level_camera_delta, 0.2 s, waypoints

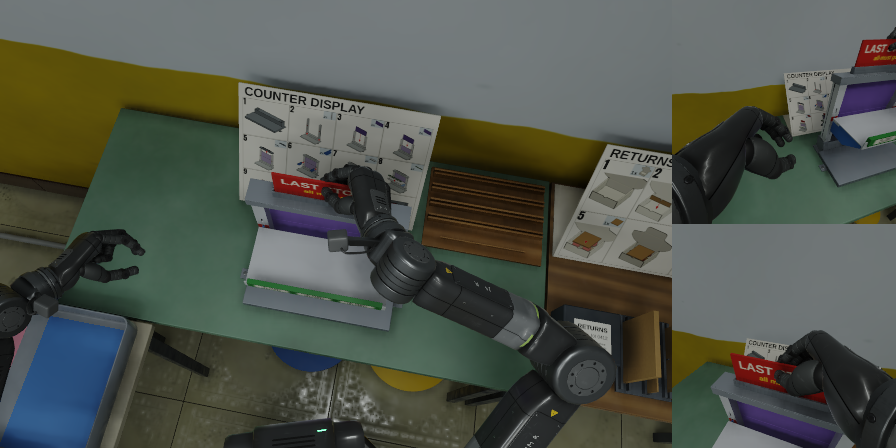R 2 793 378, -57 73 38, 21 -31 93, 0, tips 18 43 123, 23 57 127, 4 54 126, -12 63 122, -28 65 109. L -355 928 296, 65 75 11, -12 24 -96, 19, tips 15 -30 124, 24 -63 125, 6 -64 125, -10 -40 66, -21 -39 59. Base. Camera 1163, 2 93 37, 100 -2 0

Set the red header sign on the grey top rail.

R500503500t502517492i498489497m501491495l500500500 L500500500500500500499t500501500i500500500m500500500r500500500l500500500 B500500500
